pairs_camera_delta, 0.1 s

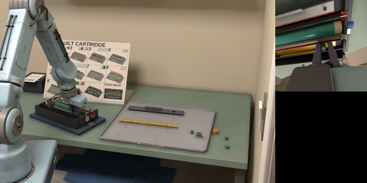R -268 87 1638, 12 86 49, 80 21 -56, 16. Base. Camera 1529, -2 -93 -37

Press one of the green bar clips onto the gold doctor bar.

position x=+0 y=+0 z=+0 grip=+10 | base forward=+0 left=+0 turn_left=+0.0
